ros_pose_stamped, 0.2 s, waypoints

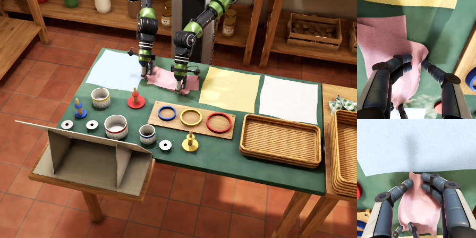R 444 -121 17, 0 0 -100, -100 0 0, 15, tips 0 -15 146, 12 17 147, -12 16 146. L 497 54 17, 0 0 -100, 100 0 0, 18, tips 0 18 146, 12 -17 146, -12 -16 146. Base. Camera 1642 294 1187, -63 -13 -76, -23 97 1
right_pose: {position: {x: 0.4437, y: -0.1212, z: 0.0174}, orientation: {x: -0.707, y: 0.707, z: -0.001, w: 0.000}}
right_gripper: {position: 0.0146}
right_thumb: {thumb_x: 0.0000, thumb_y: -0.0150, thumb_z: 0.1459}
right_index: {index_x: 0.0115, index_y: 0.0170, index_z: 0.1467}
right_middle: {middle_x: -0.0115, middle_y: 0.0164, middle_z: 0.1465}
left_pose: {position: {x: 0.4970, y: 0.0537, z: 0.0170}, orientation: {x: 0.709, y: 0.706, z: 0.000, w: 0.001}}
left_gripper: {position: 0.0176}
left_thumb: {thumb_x: 0.0000, thumb_y: 0.0183, thumb_z: 0.1456}
left_index: {index_x: 0.0115, index_y: -0.0169, index_z: 0.1462}
left_middle: {middle_x: -0.0115, middle_y: -0.0160, middle_z: 0.1462}
base: {forward: 0.0000, left: 0.0000, turn_left: 0.000}

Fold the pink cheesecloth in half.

right_pose: {position: {x: 0.4384, y: -0.1208, z: 0.0147}, orientation: {x: -0.707, y: 0.707, z: 0.000, w: 0.000}}
right_gripper: {position: 0.0049}
right_thumb: {thumb_x: 0.0000, thumb_y: -0.0090, thumb_z: 0.1459}
right_index: {index_x: 0.0115, index_y: 0.0120, index_z: 0.1467}
right_middle: {middle_x: -0.0115, middle_y: 0.0114, middle_z: 0.1465}
left_pose: {position: {x: 0.4917, y: 0.0540, z: 0.0144}, orientation: {x: 0.709, y: 0.706, z: 0.000, w: 0.001}}
left_gripper: {position: 0.0092}
left_thumb: {thumb_x: 0.0000, thumb_y: 0.0140, thumb_z: 0.1447}
left_index: {index_x: 0.0115, index_y: -0.0136, index_z: 0.1463}
left_middle: {middle_x: -0.0115, middle_y: -0.0129, middle_z: 0.1463}
base: {forward: 0.0001, left: 0.0000, turn_left: 0.000}
